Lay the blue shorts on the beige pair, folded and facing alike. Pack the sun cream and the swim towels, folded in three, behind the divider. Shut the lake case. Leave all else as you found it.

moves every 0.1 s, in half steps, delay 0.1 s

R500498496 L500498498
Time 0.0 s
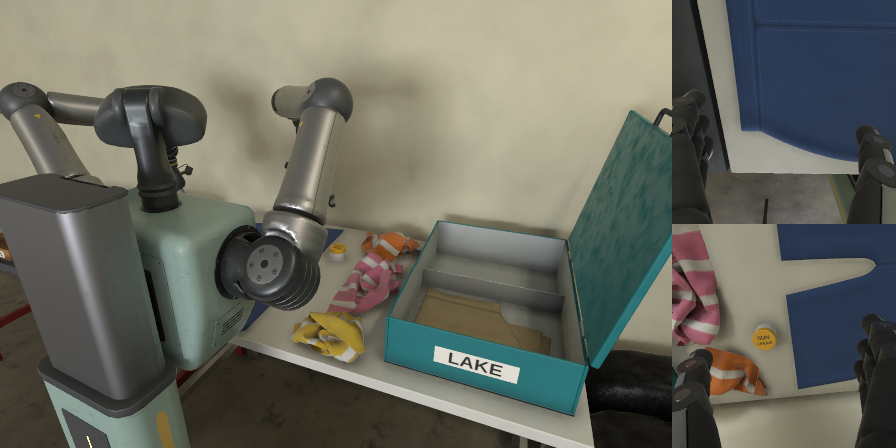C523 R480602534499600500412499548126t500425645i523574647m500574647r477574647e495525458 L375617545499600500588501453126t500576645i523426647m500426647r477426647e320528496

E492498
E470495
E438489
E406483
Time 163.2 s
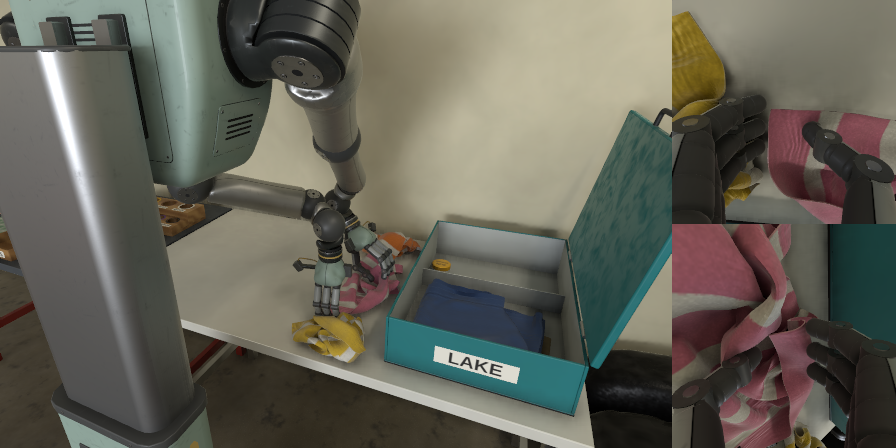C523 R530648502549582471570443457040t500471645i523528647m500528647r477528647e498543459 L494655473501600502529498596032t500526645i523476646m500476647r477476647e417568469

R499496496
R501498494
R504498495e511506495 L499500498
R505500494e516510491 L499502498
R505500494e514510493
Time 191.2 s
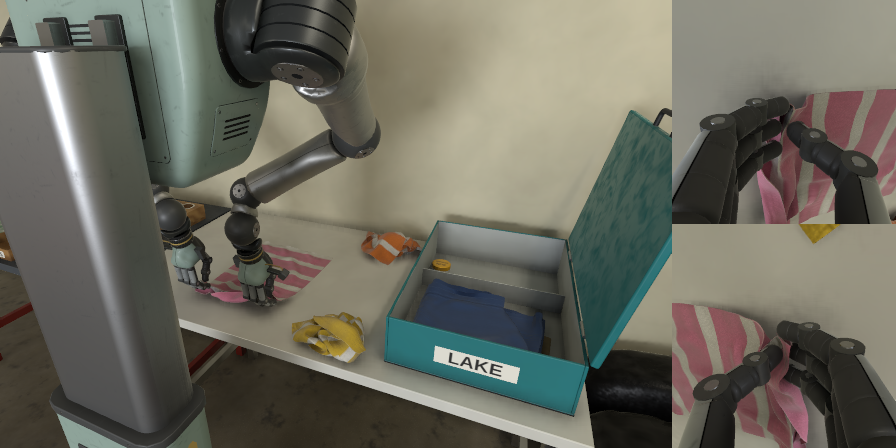C523 R454649474511596524459527413010t500486645i523509647m500514648r477509647e510540459 L403649497512596524541473587011t500516644i523490647m500487648r477488647e336531501

R499508491485500506500i500517499m500515499r500516499 L497508492486500507500t500514500i500483500m500484499r500483500
R498506494486500507500t500492499i500510499r500511499 L499506496486500507500i500491499r500490499
R501502497486500507500 L501502497486500507500
R502502499486500507500i500503500 L502500499486500507500
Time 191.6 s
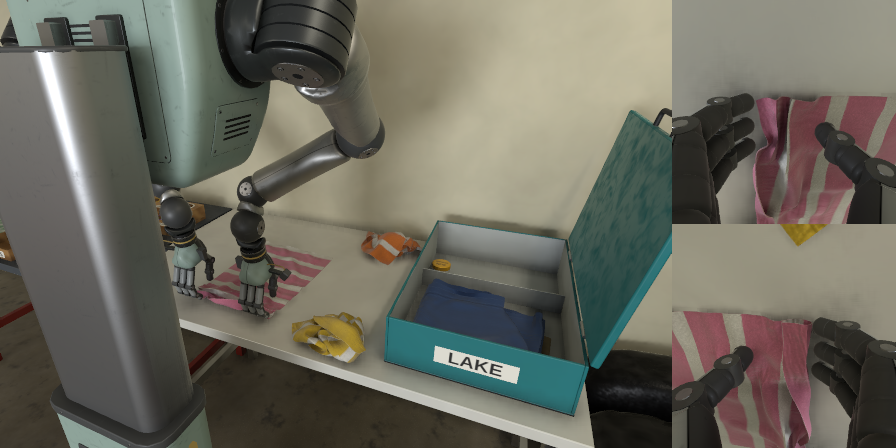C523 R453651473506599513458515410057t500462645i523535647m500536647r477534647e512540458 L403651496507599513542485590056t500538645i523464647m500464647r477465647e339532503

R502502499486500507500 L502502499486500507500
R502502499486500507500 L503502501486500507500
R503502501487500506500 L503500501486500507500
R502502499486500507500 L502500499486500507500
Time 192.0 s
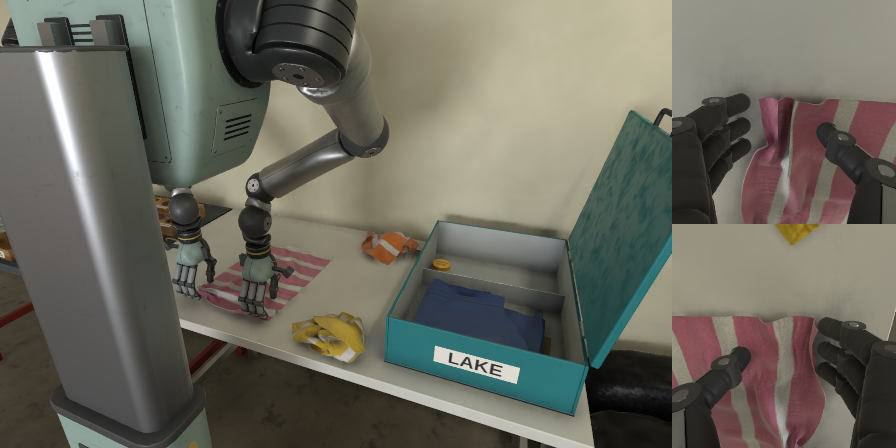C523 R453651473501600502458503409059t500461645i523538647m500538647r477538647e513540458 L403652496501600502542497591059t500539645i523462646m500462647r477462646e344532505

R502500499485500506500 L502502499486500507500
R502500499485500506500 L502502499486500507500
R500502500487500506500 L502500499487500506500
R501502497493500505500 L502500499491500504500
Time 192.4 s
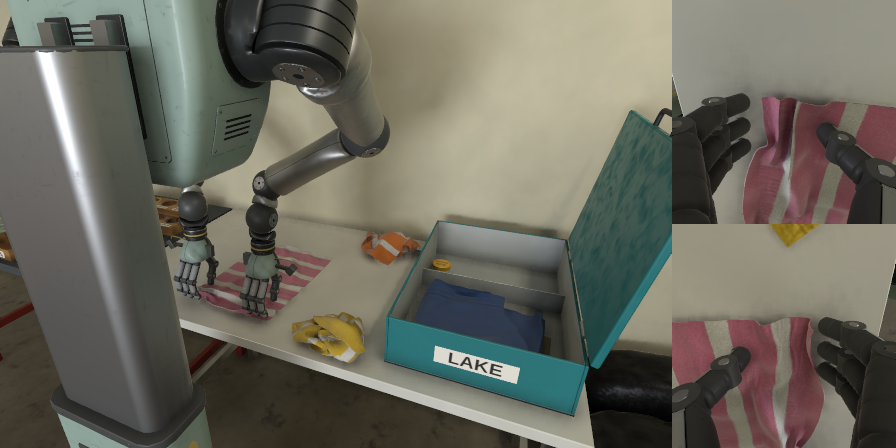C523 R453652473496600491458490410060t500460645i523538647m500538647r477538647e513539458 L403652496496600491542510590059t500539645i523462646m500462647r477462646e349533507

R501502497 L502502499
R501500497
R501498497500500500500
R501498497
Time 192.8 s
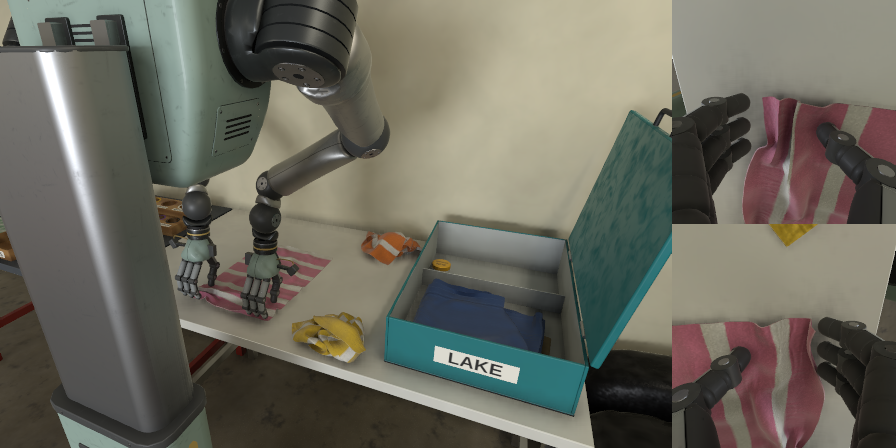C523 R453652473494599488458487410060t500460645i523538647m500538647r477538647e513540458 L403653496494599487542514590059t500539645i523462646m500462647r477462646e351533508

hold
hold
R501506497 L501500494
R501512497 L502502492
R501510497 L497502482
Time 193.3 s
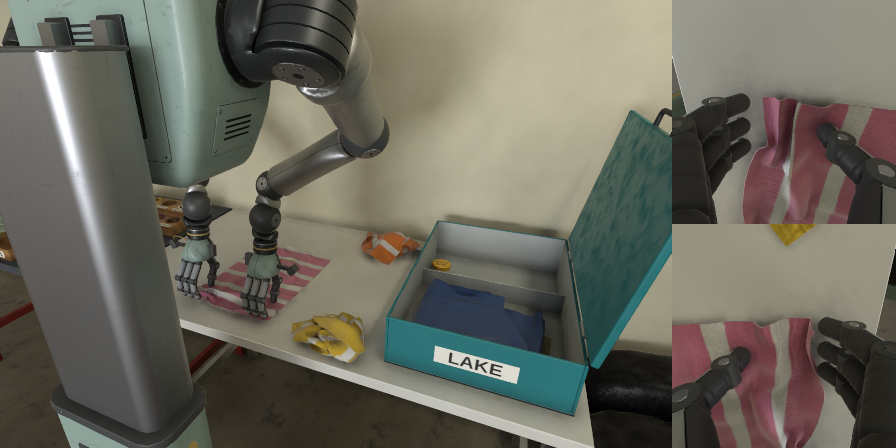C523 R453653473494599488458487410060t500460645i523538647m500538647r477538647e513540458 L403653496494599487542514590059t500539645i523462646m500462647r477462646e351533508

R502504499 L493502476
L489500474
L488500472
Rt500499501 L488500472
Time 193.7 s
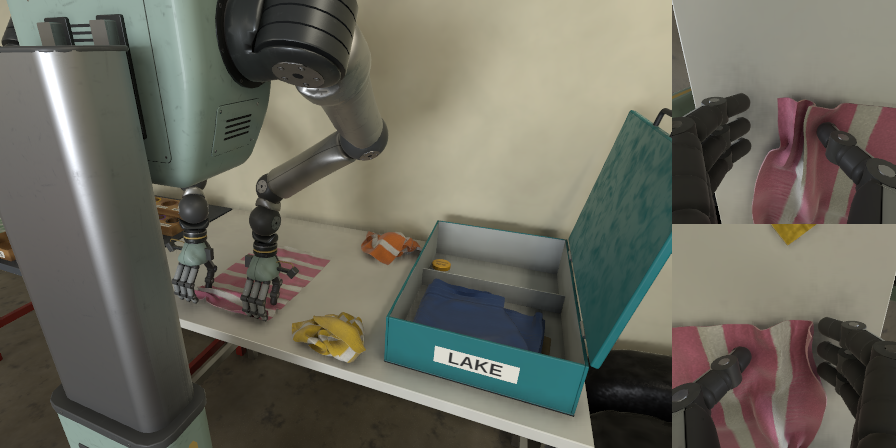C523 R453654473494599488458487410059t500461644i523538647m500538647r477538647e513541457 L402653492494599487542514590059t500539645i523462646m500462647r477462646e350534507

L488500472
L488500472e493498497
L488500469e493498497
Rt500498501 L488500472500500500500e492500496
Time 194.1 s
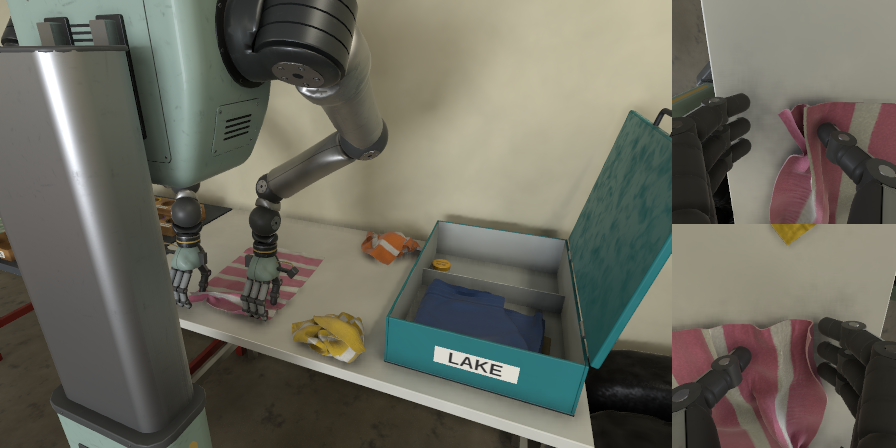C523 R453654473494599489458487410059t500461645i523538647m500538647r477538647e513541457 L399653486494599487542514590060t500540645i523462646m500462647r477462646e347534506

L488500472
Rt500498500 L488500472t500500499
Rt500498500 L489500474
L492500478
